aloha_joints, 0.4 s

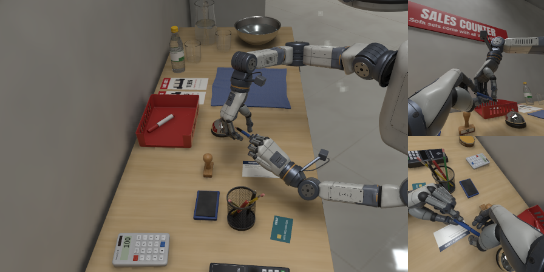R joints -13 74 26 103 83 -84 22, 364 -385 134, -27 29 -92, 94 -14 -32, 24, tips 15 28 124, 21 67 125, 4 67 125, -13 67 122, -27 69 109. L joints 43 -14 -74 50 5 34 64, 377 -330 143, -14 -95 -26, -44 30 -85, 0, tips 15 -36 124, 16 -56 126, 6 -44 65, -10 -42 58, -22 -41 53. Torso joints 647. Camera 1027 299 888, -46 -63 -63, -78 63 -5
[0.758, -0.236, -1.292, 0.865, 0.080, 0.600, 1.124, 0.00, 0.015, -0.036, 0.124, 0.016, -0.056, 0.126, 0.006, -0.044, 0.065, -0.010, -0.042, 0.058, -0.022, -0.041, 0.053, -0.220, 1.291, 0.449, 1.796, 1.456, -1.470, 0.382, 0.25, 0.015, 0.028, 0.124, 0.021, 0.067, 0.125, 0.004, 0.067, 0.125, -0.013, 0.067, 0.122, -0.027, 0.069, 0.109, 0.647]

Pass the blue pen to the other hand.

[0.758, -0.237, -1.292, 0.865, 0.080, 0.600, 1.124, 0.00, 0.017, -0.042, 0.122, 0.017, -0.050, 0.123, 0.006, -0.044, 0.065, -0.010, -0.042, 0.058, -0.021, -0.041, 0.052, -0.220, 1.291, 0.450, 1.797, 1.455, -1.471, 0.384, 0.12, 0.015, 0.035, 0.124, 0.021, 0.058, 0.125, 0.004, 0.060, 0.125, -0.013, 0.057, 0.122, -0.028, 0.061, 0.109, 0.647]
